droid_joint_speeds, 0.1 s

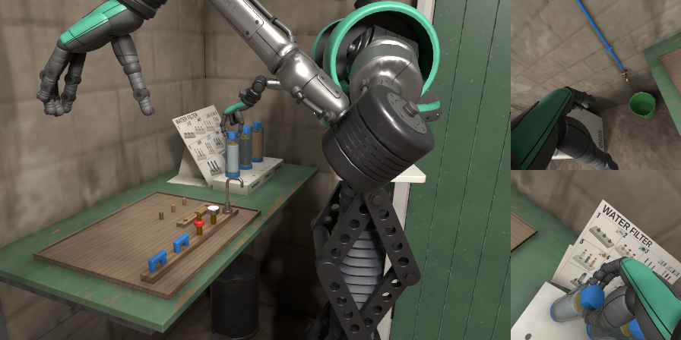R joints -40 60 40 106 55 -56 21, 376 -555 213, 1 0 -100, 93 -36 1, 37, tips 15 21 124, 24 74 125, 6 72 125, -9 40 57, -22 40 52. L joints 21 70 16 112 72 -96 15, 418 426 462, 0 0 -100, -100 0 0, 96, tips 15 12 123, 21 -106 124, 4 -106 125, -13 -107 122, -28 -104 102. Torso joints 433. Base. Camera 173 944 542, 7 -95 -30, -100 -8 1

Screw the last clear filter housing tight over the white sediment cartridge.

[0.15, 0.13, -0.02, -0.67, 1.73, 0.01, -2.67, 0.54, 0.001, -0.021, 0.000, -0.001, 0.017, 0.000, 0.000, 0.019, 0.000, -0.010, 0.001, 0.032, 0.008, -0.010, 0.018, 0.00, 0.00, 0.00, 0.00, 0.00, 0.00, 0.00, 0.00, 0.000, 0.000, 0.000, 0.000, 0.000, 0.000, 0.000, 0.000, 0.000, 0.000, 0.000, 0.000, 0.000, 0.000, 0.000, 0.000, 0.000, 0.000, 0.00]
